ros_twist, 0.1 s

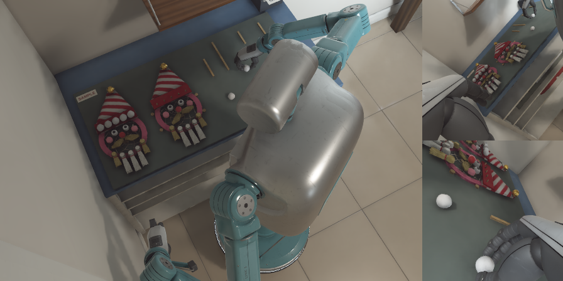R 359 -378 45, 0 -1 -100, 87 49 0, 22, tips 15 28 125, 24 65 125, 7 63 125. L 179 409 281, 0 0 -100, -77 64 0, 96, tips 15 12 123, 21 -106 124, 4 -106 125. Base. Camera -78 497 1553, 23 -32 -92, -84 -55 -2

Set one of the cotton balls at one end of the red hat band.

right_twist: {linear: {x: 0.101, y: 0.156, z: 0.053}, angular: {x: 0.00, y: 0.00, z: 0.00}}
right_gripper: {position: 0.007}
right_thumb: {thumb_x: 0.000, thumb_y: 0.000, thumb_z: 0.000}
right_index: {index_x: 0.000, index_y: 0.000, index_z: 0.000}
right_middle: {middle_x: 0.000, middle_y: 0.000, middle_z: 0.000}
left_twist: {linear: {x: 0.000, y: 0.000, z: 0.000}, angular: {x: 0.00, y: 0.00, z: 0.00}}
left_gripper: {position: 0.096}
left_thumb: {thumb_x: 0.000, thumb_y: 0.000, thumb_z: 0.000}
left_index: {index_x: 0.000, index_y: 0.000, index_z: 0.000}
left_middle: {middle_x: 0.000, middle_y: 0.000, middle_z: 0.000}
cmd_vel: {linear: {x: 0.000, y: 0.000}, angular: {z: 0.00}}
